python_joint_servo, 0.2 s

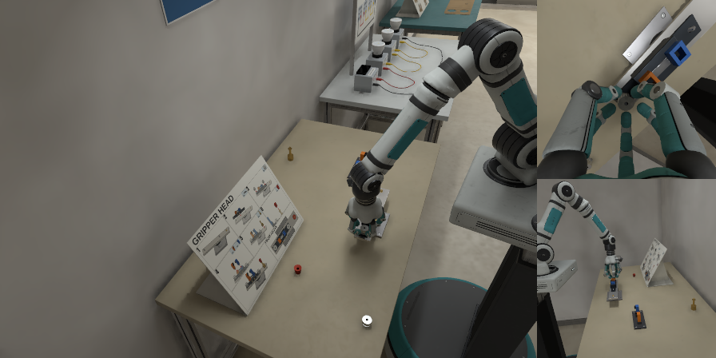R joints -45 27 120 -13 41 -122, 388 272 99, 3 -18 -98, -100 5 -4, 35, tips 0 -25 147, 23 -8 146, 15 21 147, -15 20 147, -25 -8 146. Torso joints 758. Base. Camera 113 1067 1004, 49 -59 -64, -82 -57 -9
arm.servo_j([-0.778, 0.468, 2.088, -0.232, 0.708, -2.123])
arm.gripper.move(0.035)
arm.move_thumb(0.000, -0.025, 0.147)
arm.move_index(0.023, -0.008, 0.146)
arm.move_middle(0.015, 0.021, 0.147)
arm.move_ring(-0.015, 0.020, 0.147)
arm.move_little(-0.025, -0.008, 0.146)
torso.move(0.758)
base.move(0.000, 0.000, 0.000)

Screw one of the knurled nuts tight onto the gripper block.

arm.servo_j([-0.777, 0.468, 2.091, -0.232, 0.703, -2.568])
arm.move_thumb(0.000, -0.025, 0.146)
arm.move_index(0.024, -0.008, 0.146)
arm.move_middle(0.016, 0.021, 0.147)
arm.move_little(-0.024, -0.007, 0.146)
